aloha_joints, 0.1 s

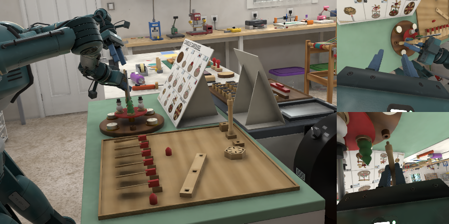R joints 100 -13 -113 89 -141 47 -89, 447 253 124, 57 57 -59, -70 71 0, 13. L joints 94 86 -83 99 -61 79 -9, 434 381 213, 25 -51 -83, -44 -82 37, 48. Torso joints 405. Base. Camera 429 -1167 450, 12 95 -29, 99 -14 -8
[1.639, 1.498, -1.440, 1.731, -1.073, 1.378, -0.165, 0.44, 1.753, -0.228, -1.965, 1.557, -2.463, 0.813, -1.556, 0.11, 0.405, 0.000, 0.000, 0.000]

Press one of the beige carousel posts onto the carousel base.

[1.639, 1.498, -1.440, 1.731, -1.072, 1.378, -0.165, 0.44, 1.727, -0.244, -1.981, 1.513, -2.480, 0.793, -1.560, 0.00, 0.405, 0.000, 0.000, 0.000]
